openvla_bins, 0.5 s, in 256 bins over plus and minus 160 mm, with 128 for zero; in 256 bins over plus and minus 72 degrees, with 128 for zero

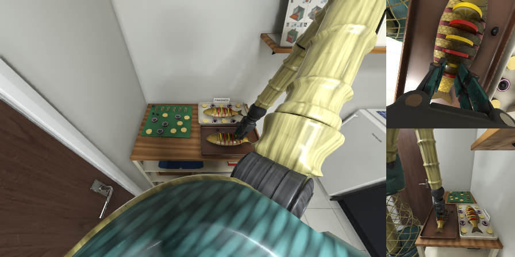R 310 44 894, -16 62 77, 1 -78 63, 30. Base. Head -40 51. Camera 789, 0 -64 -77

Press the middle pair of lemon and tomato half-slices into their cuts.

106 117 116 128 132 125 69 128 128 128 128 128
